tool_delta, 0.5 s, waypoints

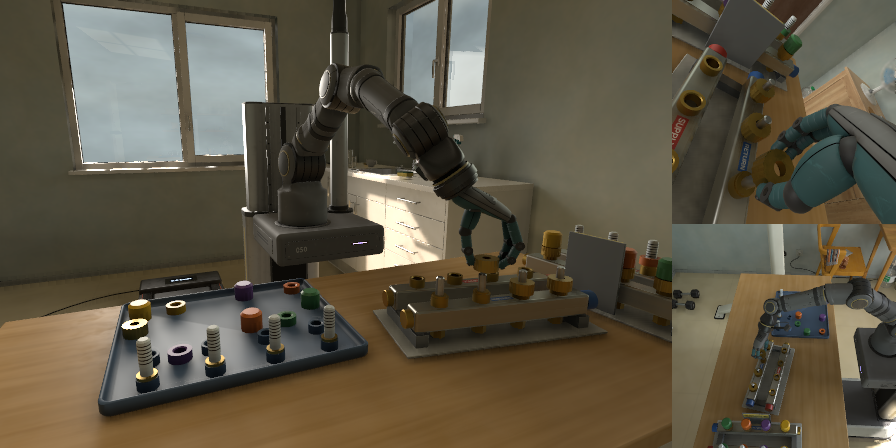R 227 178 571, 0 100 0, 98 0 -20, 29, tips 12 18 104, 20 59 105, 5 60 105. Base. Camera 307, 0 21 98, 100 0 0

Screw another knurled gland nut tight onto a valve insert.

R499497502500500500485t501517496i499492498m500491497 B500500500
